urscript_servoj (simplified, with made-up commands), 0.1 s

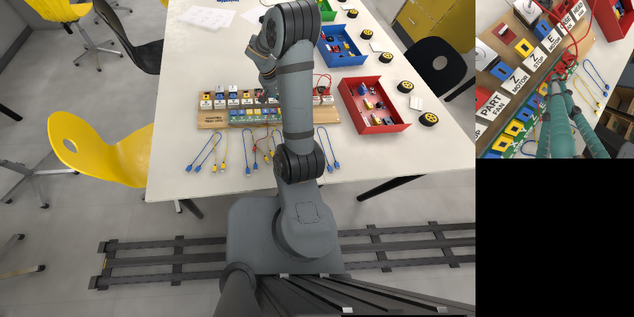R joints -5 -9 35 104 -55 64 20, 585 -51 72, 2 -51 -86, 5 -86 51, 15. Torso joints 636. Base. Head 0 63. Camera 2 169 699, 45 0 -89, 0 -100 0
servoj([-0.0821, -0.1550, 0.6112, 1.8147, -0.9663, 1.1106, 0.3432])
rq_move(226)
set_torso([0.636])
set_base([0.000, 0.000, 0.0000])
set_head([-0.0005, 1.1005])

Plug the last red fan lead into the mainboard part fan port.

servoj([-0.0787, -0.1543, 0.6187, 1.8157, -0.9619, 1.0997, 0.3464])
rq_move(254)
set_base([0.000, 0.000, -0.0001])
